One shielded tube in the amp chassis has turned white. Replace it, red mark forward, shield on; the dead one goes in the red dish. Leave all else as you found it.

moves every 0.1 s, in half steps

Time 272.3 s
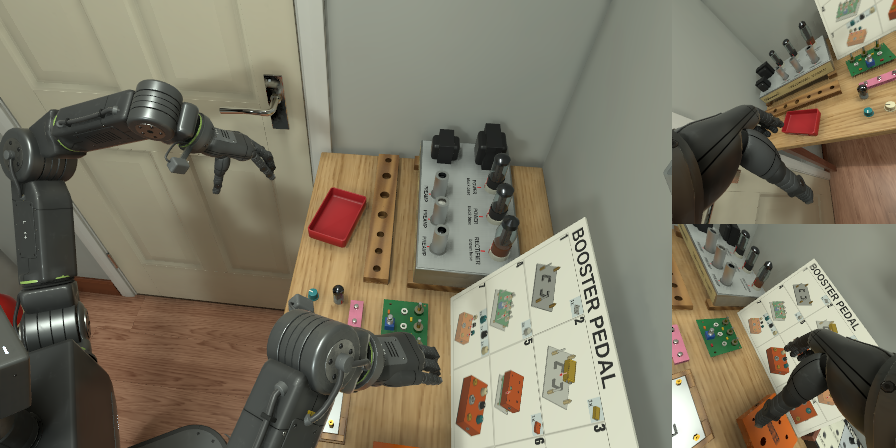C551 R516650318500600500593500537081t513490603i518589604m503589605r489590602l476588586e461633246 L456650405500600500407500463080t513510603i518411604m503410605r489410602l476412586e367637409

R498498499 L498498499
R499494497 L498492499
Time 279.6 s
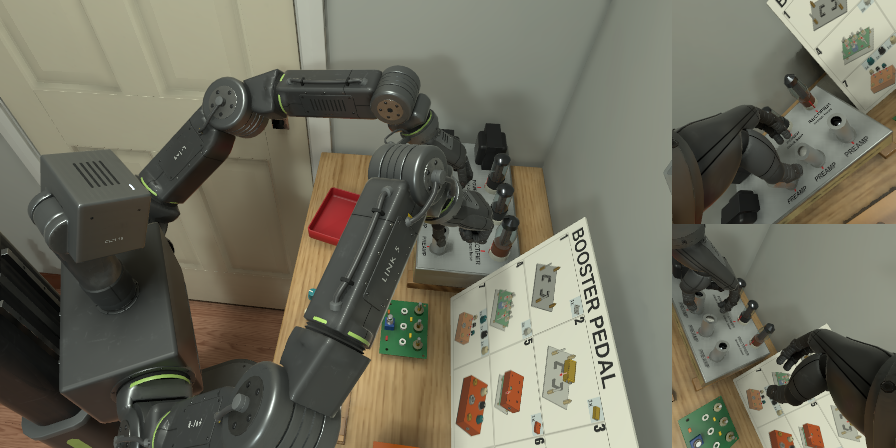C551 R541638364500600500594500534030t513518605i520560605m505560605r491534556l482533550e485621294 L545658407499600500402499519037t513486605i520436606m505436605r491466555l482467550e452632431

hold
hold
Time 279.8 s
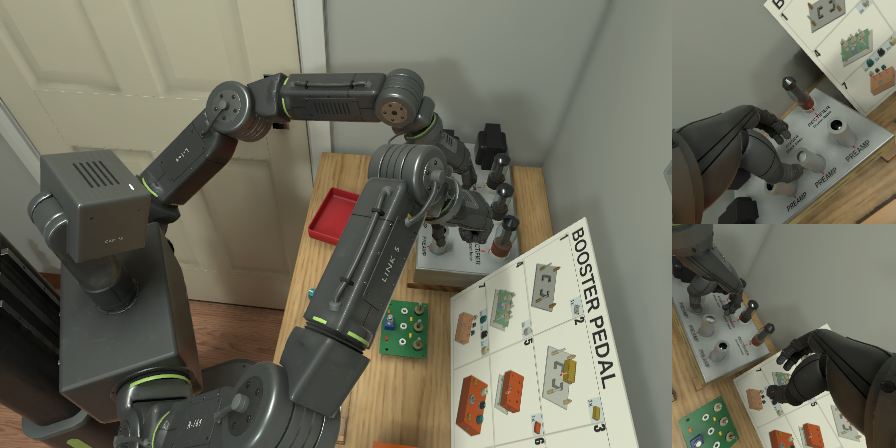C551 R541638364500600500594500534030t513518605i520560605m505560605r491534556l482533550e485621294 L546658406500600500402500520037t513486605i520436606m505436605r491466555l482467550e453632430

hold
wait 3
R496498500 L495498501
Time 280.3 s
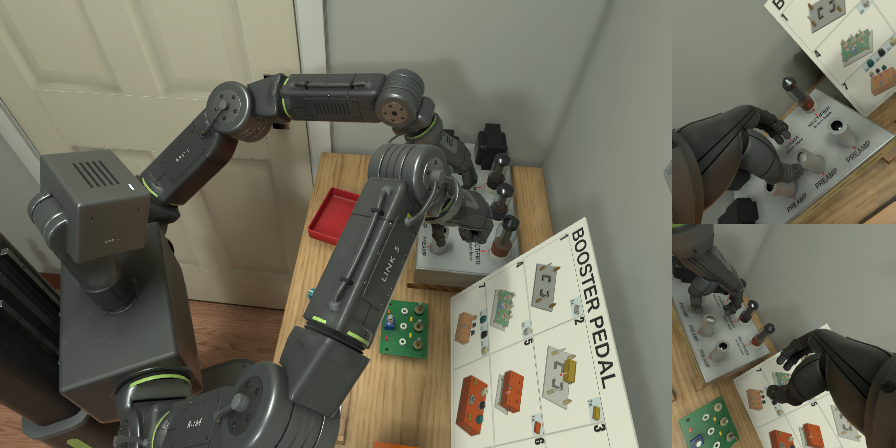C551 R541638364500600500594500534030t513518605i520560605m505560605r491534556l482533550e485621294 L546658406500600500402500520037t513486605i520436606m505436605r491466555l482467550e453632430

hold
hold
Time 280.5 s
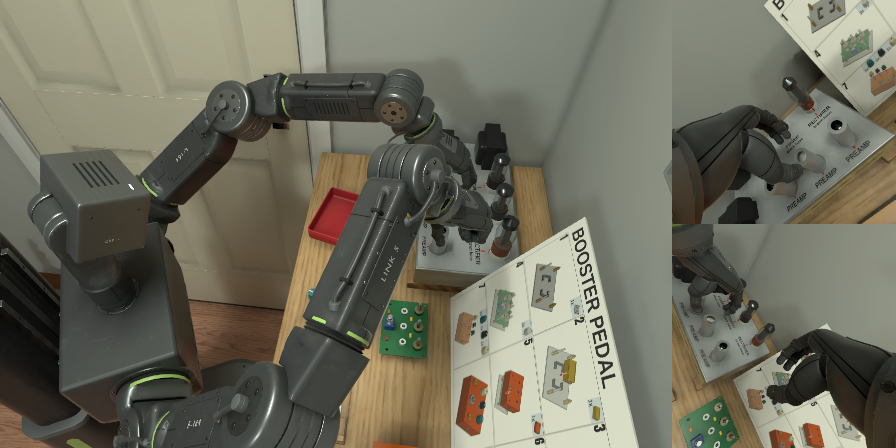C551 R541638364500600500594500534030t513518605i520560605m505560605r491534556l482533550e485621294 L546658406500600500402500520037t513486605i520436606m505436605r491466555l482467550e453632430

R496498500
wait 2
L497514498
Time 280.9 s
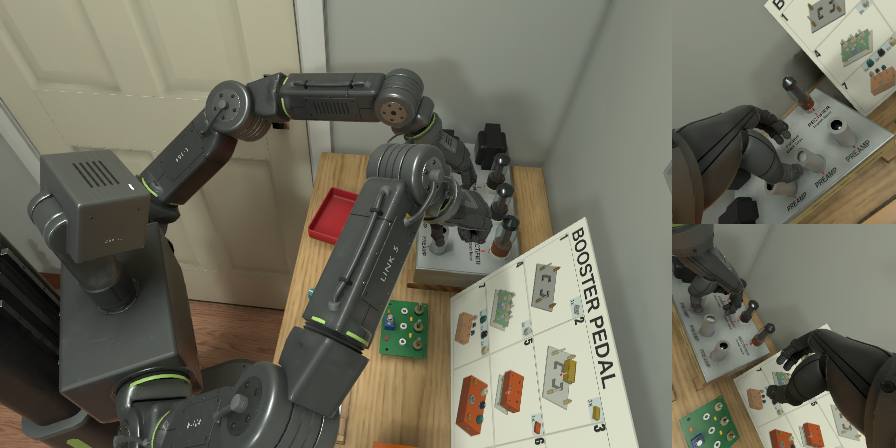C551 R541638364500600500594500534030t513518605i520560605m505560605r491534556l482533550e484621294 L546658406500600500402500520037t513486605i520436606m505436605r491466555l482467550e453632431

L497530498
L497546498
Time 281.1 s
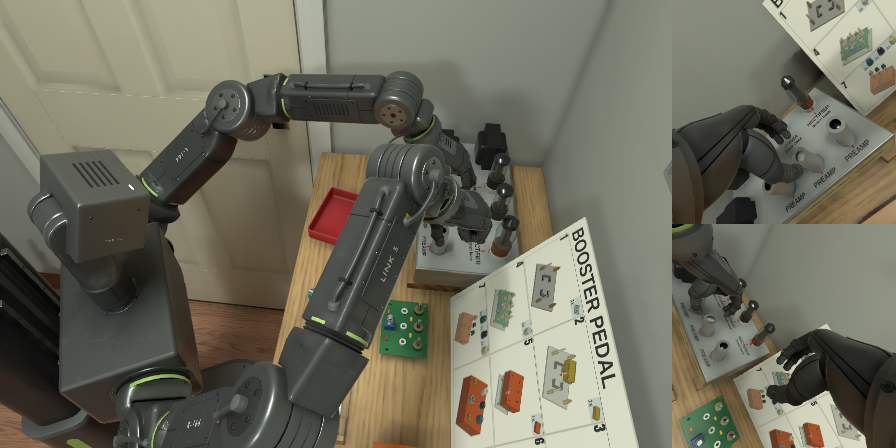C551 R541638364500600500594500534030t513518605i520560605m505560605r491534556l482533550e484621294 L546659406500600500402500520037t513486605i520436606m505436605r491466555l482467550e453632431

L498554499498500499500
L498554499
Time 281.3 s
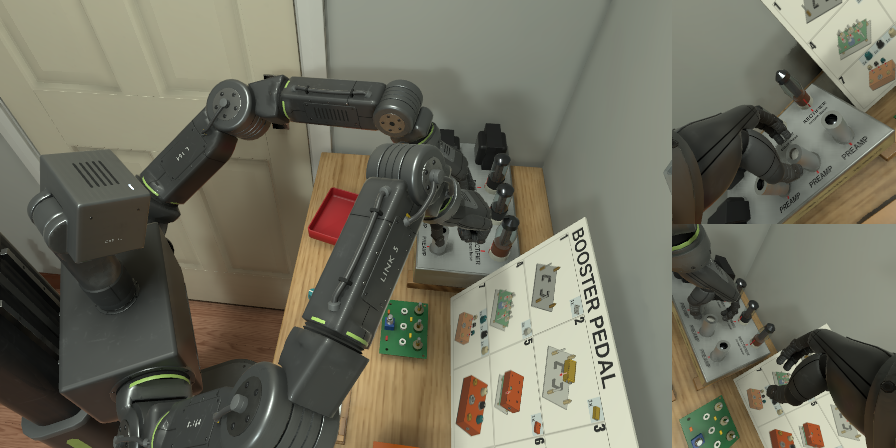C551 R541638364500600500594500534030t513518605i520560605m505560605r491534556l482533550e484621294 L546664406500600500402500520037t513486605i520436606m505436605r491466555l482467550e453633433

L498548499
L497532501
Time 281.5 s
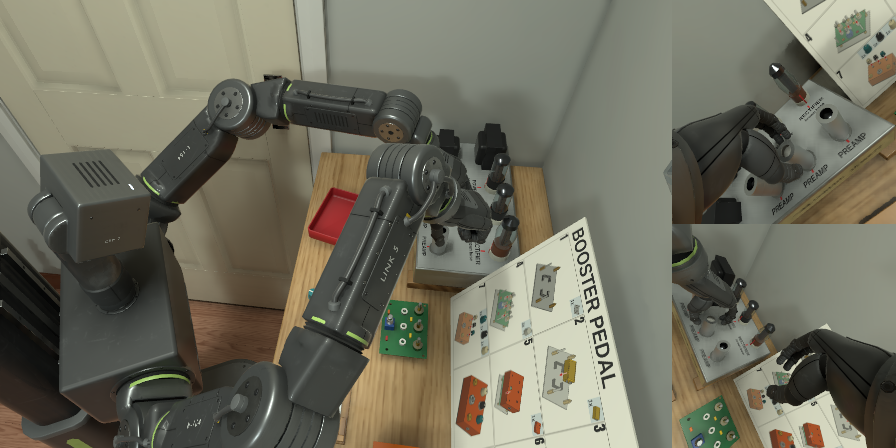C551 R541638364500600500594500534030t513518605i520560605m505560605r491534556l482533550e484621294 L546667406500600500402500520037t513486605i520436606m505436605r491466555l482467550e452634435

hold
hold
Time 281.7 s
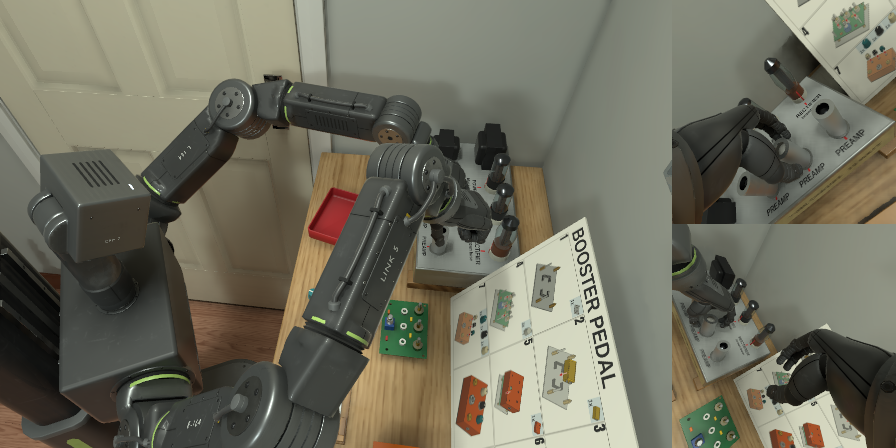C551 R541638364500600500594500534030t513518605i520560605m505560605r491534556l482533550e484621294 L546670406500600500402500520037t513486605i520436606m505436605r491466555l482467550e452635436

Lt500497500i500503500m500503500
Lt500495500i500506500m500505500
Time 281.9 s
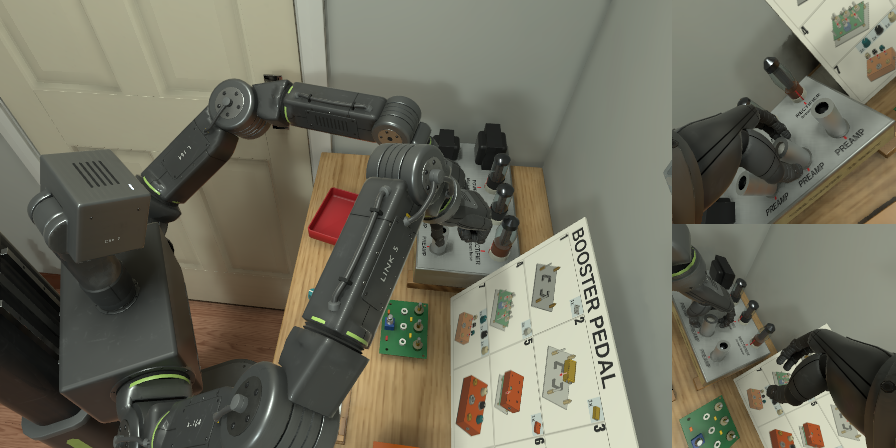C551 R541638364500600500594500534030t513518605i520560605m505560605r491534556l482533550e484621294 L546670406500600500402500520035t513485605i520437606m505436605r491466555l482467550e452635436

Lm500505500
Lt500495500i500506500m500505500
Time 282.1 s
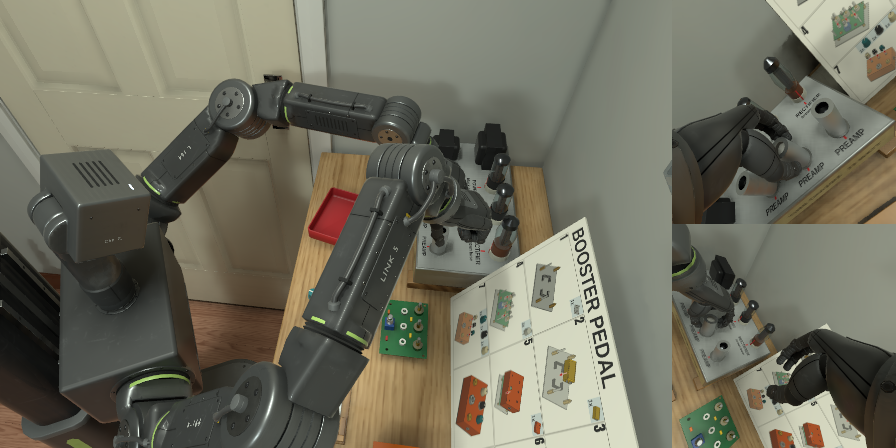C551 R541638364500600500594500534030t513518605i520560605m505560605r491534556l482533550e484621294 L546670406500600500402500520028t513482605i520441606m505440605r491466555l482467550e452635436

Lt500496500i500506500m500505500
Lt500501500i500506500m500505500
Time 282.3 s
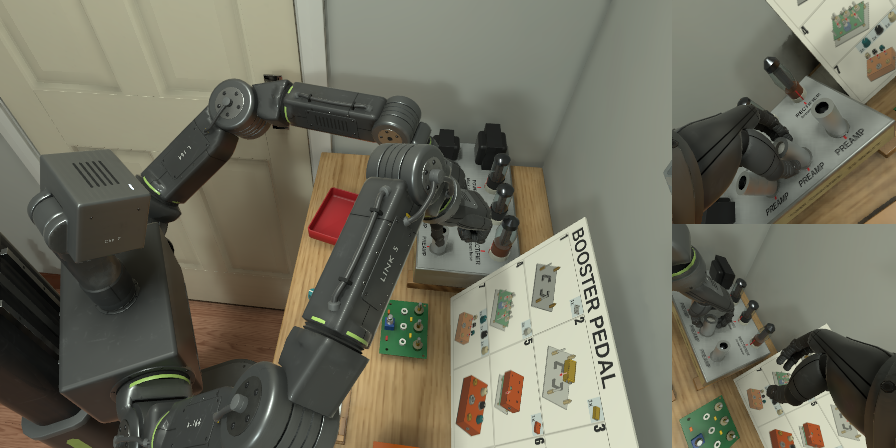C551 R541638364500600500594500534030t513518605i520560605m505560605r491534556l482533550e484621294 L546670406500600500402500520024t513480605i520445606m505443605r491466555l482467550e452635436

Lt500501500i500506500m500505500
Li500501500m500505500
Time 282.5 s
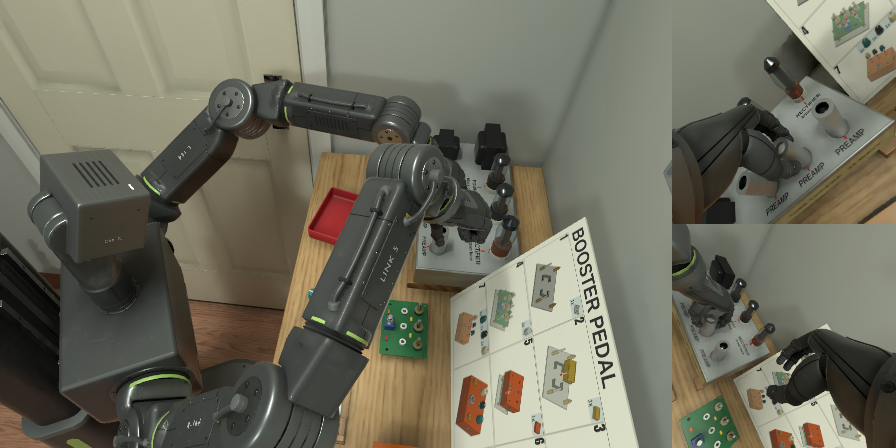C551 R541638364500600500594500534030t513518605i520560605m505560605r491534556l482533550e484621294 L546670406500600500402500520023t513481605i520446606m505446605r491466555l482467550e452635436

Li500500499m500503500
Lt500493498i499506498m500502498
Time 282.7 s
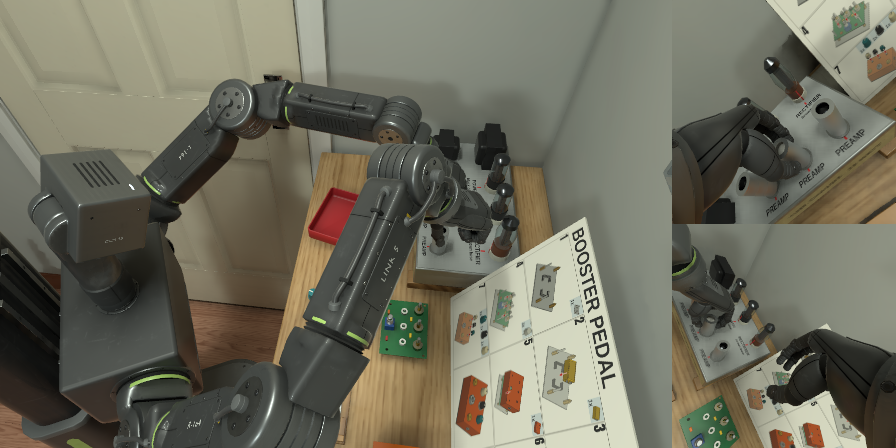C551 R541638364500600500594500534030t513518605i520560605m505560605r491534556l482533550e484621294 L546670406500600500402500520021t513481605i520446606m505447606r491466555l482467550e452635436

Lt501488498i499508498m500504498r500500498l500500498
Lt501490498
Lt501489498i499508498m500505498r500500498l501500498
Lr500500498l501500498
Lr500500498
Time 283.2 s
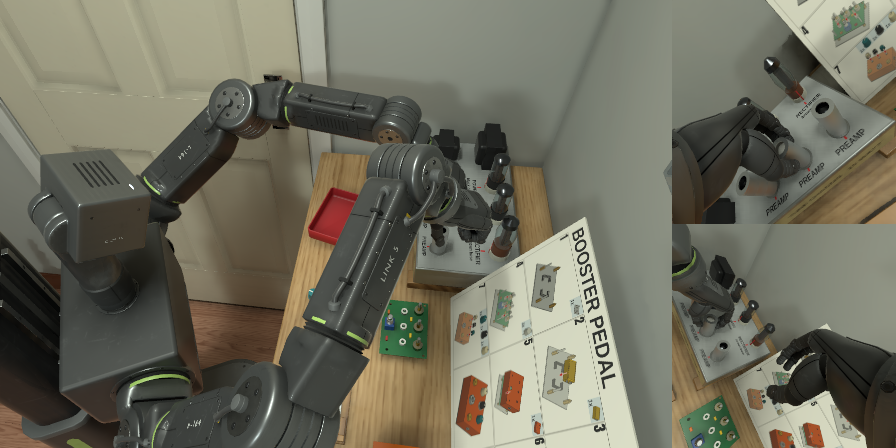C551 R541638364500600500594500534030t513518605i520560605m505560605r491534556l482533550e484621294 L546670406500600500402500520020t512479604i520447606m505447605r491466552l483467547e452635436

L496494500r500500498l500500498
L496486500
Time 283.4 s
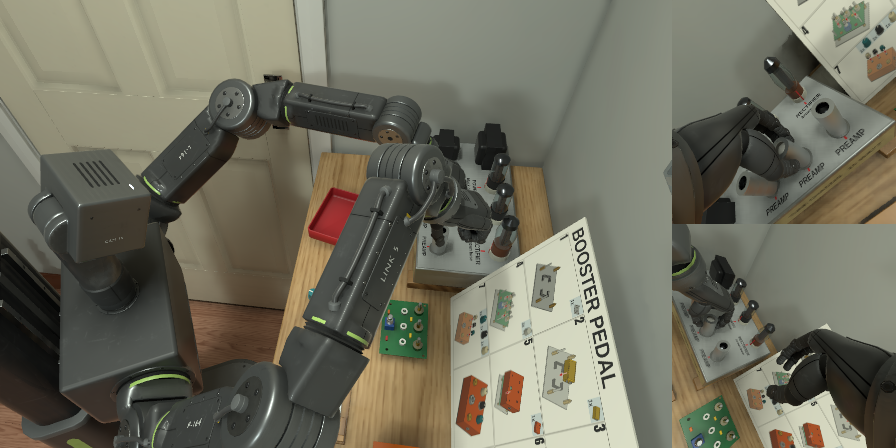C551 R541638364500600500594500534030t513518605i520560605m505560605r491534556l482533550e484621294 L546670406500600500402500520019t512479604i520447606m505447605r492466551l482467546e452635436

L496470500r500500498l500500498e504492486
L496446500t502488497i498509497m500506498r500499498e506486475
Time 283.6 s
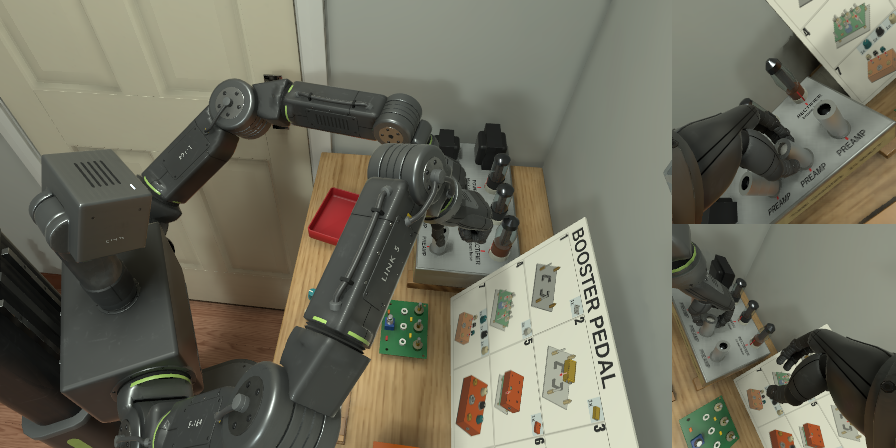C551 R541638364500600500594500534030t513518605i520560605m505560605r491534556l482533550e484621294 L546669406500600500402500520019t512479605i520447606m505447605r492466550l482467546e452635435

L496422500t502487497i498510497r500499498l500499498
L495400501t503486496i498511496r500499498
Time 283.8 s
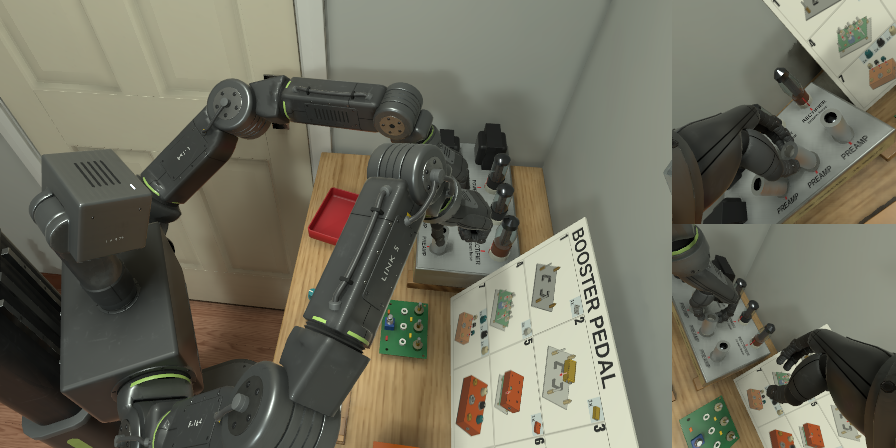C551 R541638364500600500594500534030t513518605i520560605m505560605r491534556l482533550e484621294 L546662406500600499402500520018t512479604i520447606m506449605r492466549l482467544e452633433

R497502505500496500500 L485404524t503485496m499505498
R502512520500490500500e501498514 L471428560500502500500m499503498r500499499l500499499
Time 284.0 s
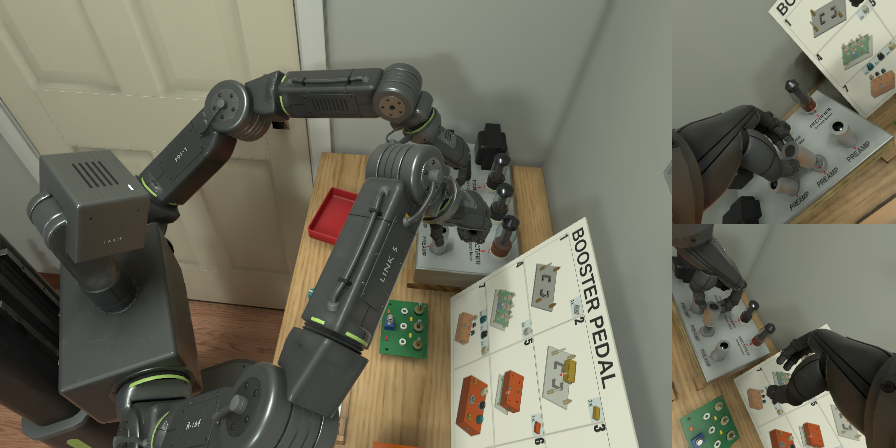C551 R541638364500600500594500535030t513518605i520560605m505560605r491534556l482533550e484621294 L545654407500600500402501520018t512479604i520447606m505449604r492465548l482466544e453632431

R505524543500480500500e500494528 L456456595500504500500t502488497i499510497m500502499
R505538569500468500500e506500541 L445474621t502490498i499509498m500501500r500499499
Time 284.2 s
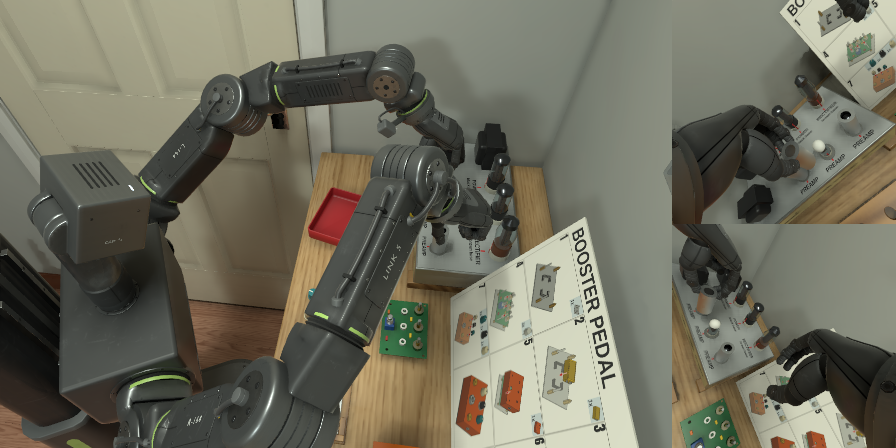C551 R542640368500600500592501540030t513518605i520560605m505560605r491534556l482533550e484621295 L542651415501600500402501521018t512479604i521447606m505449604r492465547l482465543e450631434

R506548590500458500500e521516550 L439484631500504500500
R509556601501450498500e536530560 L437490635500504500500t503488497i498510497
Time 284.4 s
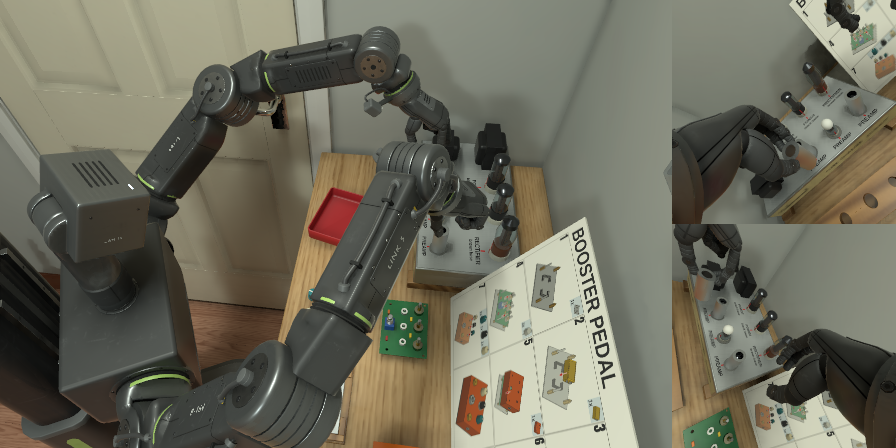C551 R542644375499600499586501551030t513518605i520560605m505560605r491534556l482533550e485621299 L537650426501600499403501523018t512479604i521447606m505449605r492464547l482465543e446631441

R512560608501446498500e545542569 L444494620501504503500t503487497m500503499
R511560612501446498500e546552579 L453496598501504503500t503485496i497511496
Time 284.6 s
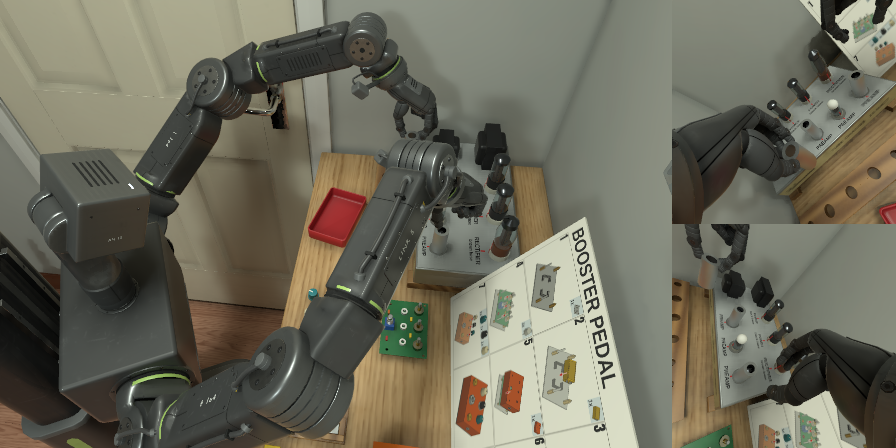C551 R543649384500600499578501563030t513518605i520560605m505560605r491534556l482533550e488624304 L532649436501600499403501524018t512479604i521447606m505449605r492464547l482465543e441632447

R510558611503444499500e545558588 L467496566
R511554609503446499500e537564597
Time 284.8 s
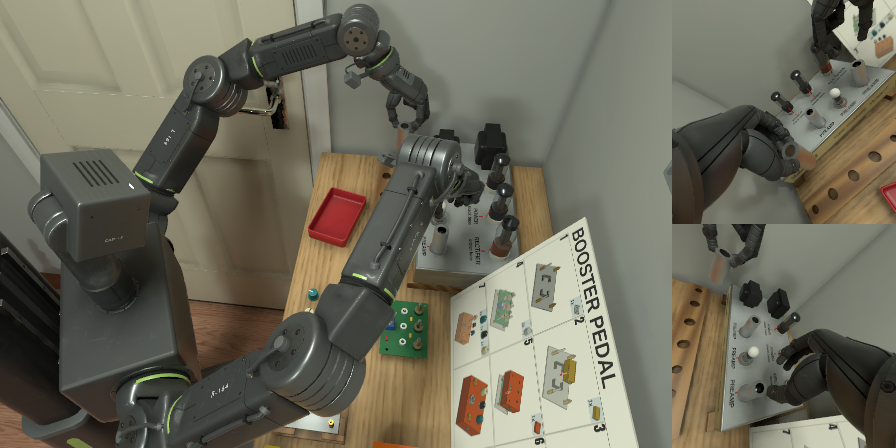C551 R544653393500600499567501574030t513518605i520560605m505560605r491534556l482533550e492628311 L530649441500600499403500525018t513479604i520447606m505449605r492464547l482465543e439633450

R509546597503450499500e527562594 L490498513t503490498i499509497m500501500
R507536577503460499500
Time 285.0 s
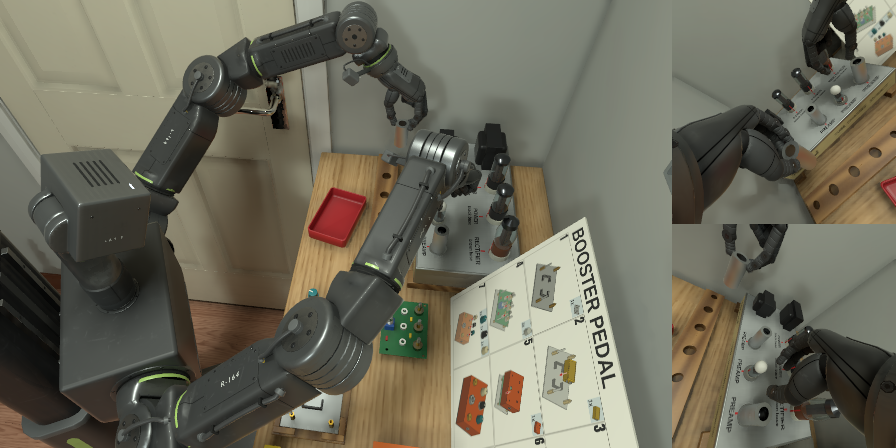C551 R545657401500600499556501583030t513518605i520560605m505560605r491534556l482533550e494633319 L529649442500600499403500525018t513479604i520447606m505449605r492464547l482465543e438633451

R504524551503474499500 Lt502490498
R500512528 L497498498
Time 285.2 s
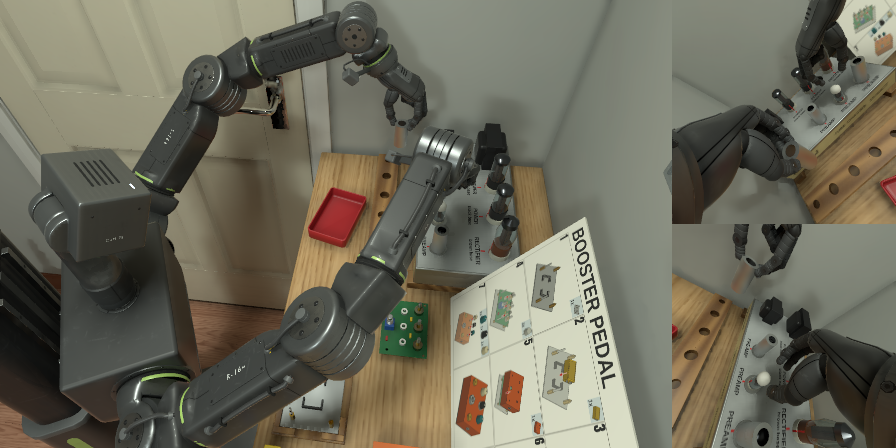C551 R546659405500600500550500587030t513518605i520560605m505560605r491534556l482533550e495636324 L529649443500600500403500525018t513479605i521447606m505449605r492464547l482465543e438633451

R498504511500494500500
hold
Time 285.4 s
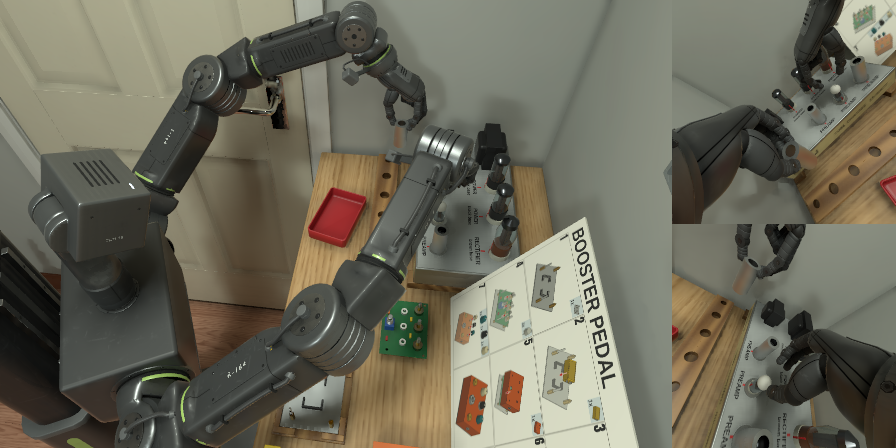C551 R545659406500600500549500587030t513518605i520560605m505560605r491534556l482533550e495637326 L529649443500600500403500525018t513479605i521447606m505449605r492464547l482465543e438633451

hold
hold
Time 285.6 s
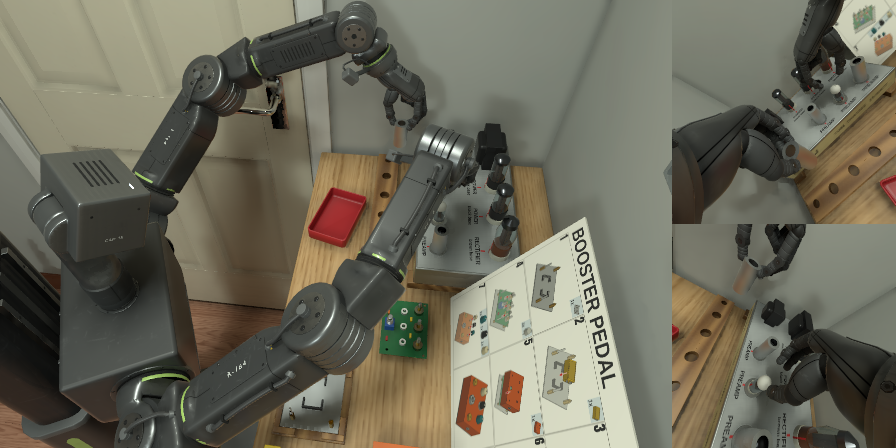C551 R545659406500600499549501587030t513518605i520560605m505560605r491534556l482533550e495637327 L529649443500600500403500525018t513479605i521447606m505449605r492464547l482465543e438633451

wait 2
L498498496
R499498495 L499498495
Li498510497m500500499
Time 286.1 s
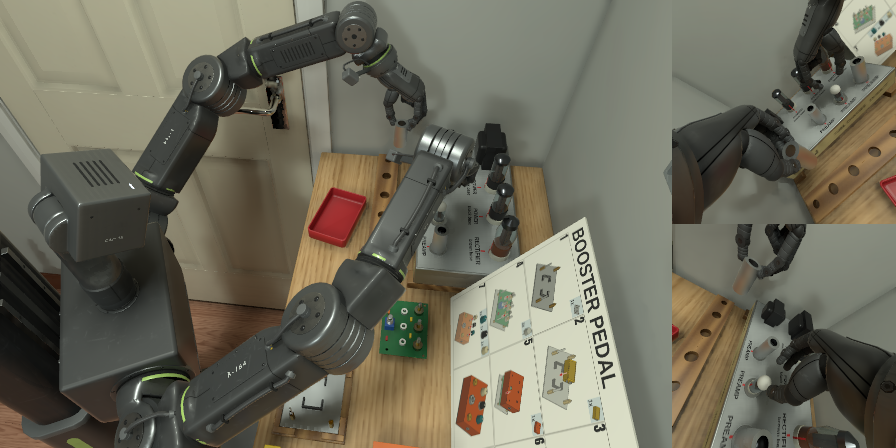C551 R546659406500600500549500587030t513518605i520560605m505560605r491534556l482533550e495637327 L529649442500600500403500525018t513479605i521447606m505449605r492464547l482465543e438633451

hold
hold
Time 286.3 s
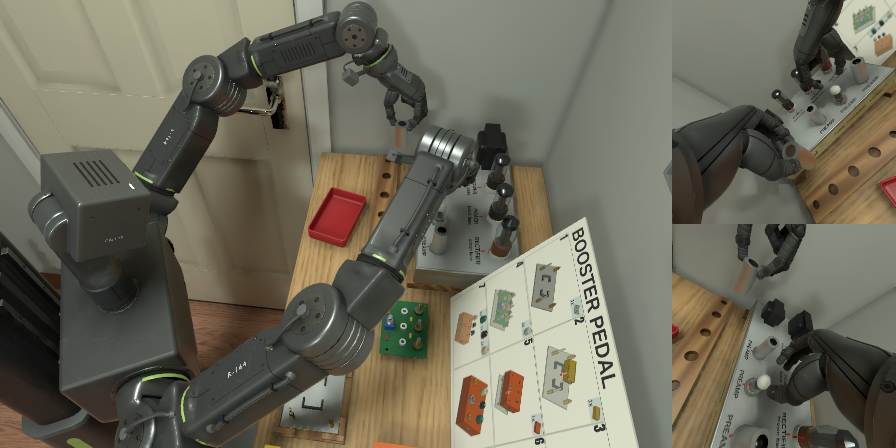C551 R546659406500600500549500587030t513518605i520560605m505560605r491534556l482533550e495637326 L529649442500600500403500525018t513479605i520447606m505449604r492464547l482465543e438633451

hold
R497514498
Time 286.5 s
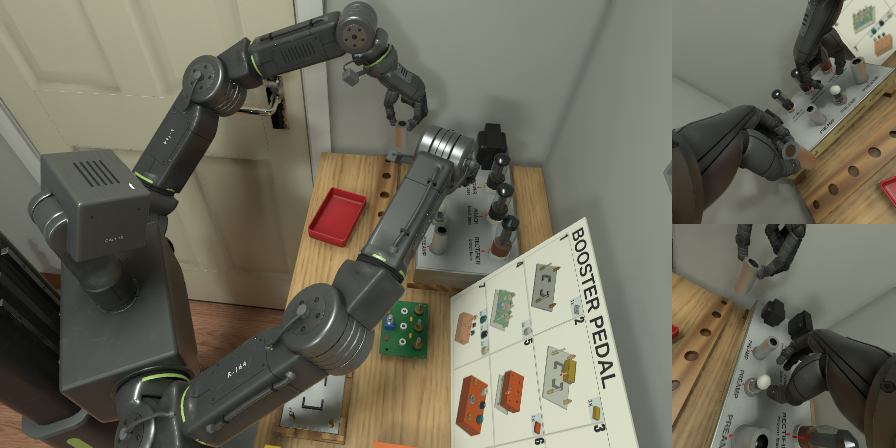C551 R546659406500600500549500587030t513518605i520560605m505560605r491534556l482533550e495637326 L529649442500600500403500525018t513479605i520447606m505449604r492464547l482465543e438633451

R497530498503500499500
R498546496
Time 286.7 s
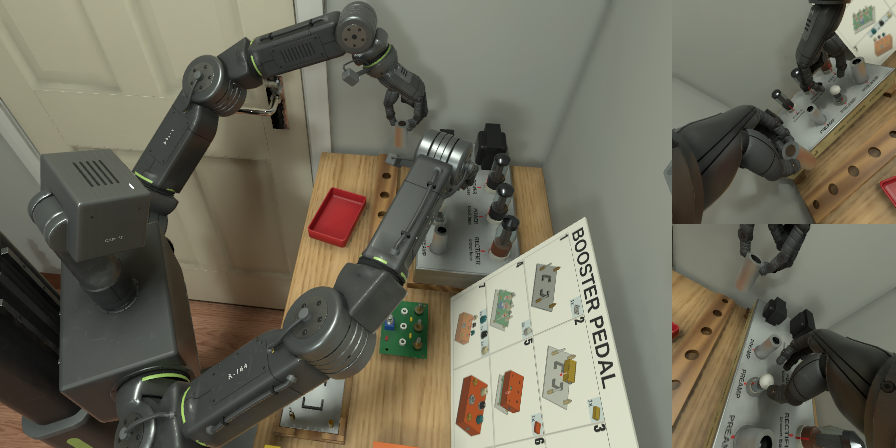C551 R545662406500600500549500587030t513518605i520560605m505560605r491534556l482533550e496638325 L529649442500600500403500525018t513479605i520447606m505449604r492464547l482465543e438633451

R498552496
R498552496
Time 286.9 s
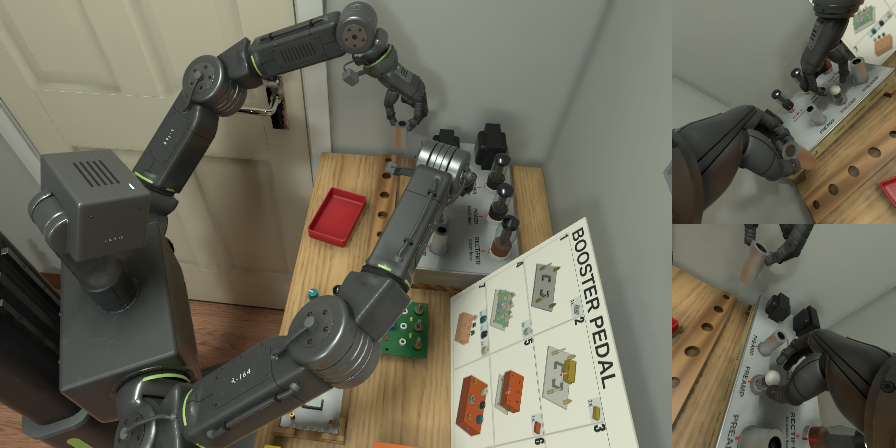C551 R546666406500600500549499587030t513518605i520560605m505560605r491534556l482533550e497639323 L529649442500600500403500525018t513479605i520447606m505449604r492464547l482465543e438633451

R497546498
R498532499
